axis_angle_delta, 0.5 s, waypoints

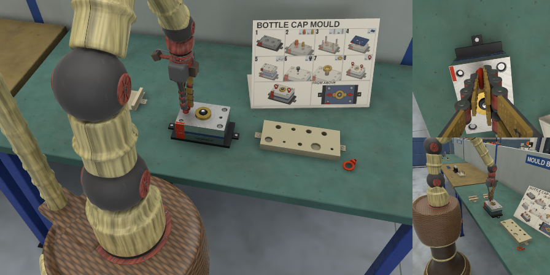R 462 186 983, 1 0 -100, 96 29 1, 7. Base. Camera -203 -402 1807, 53 40 -75, 59 -81 -2

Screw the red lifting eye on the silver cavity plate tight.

position: 0.0 0.0 -0.1; rotation: 0.00 0.01 -1.00 64.3; gripper: 0.0
base: 0.0 0.0 0.0
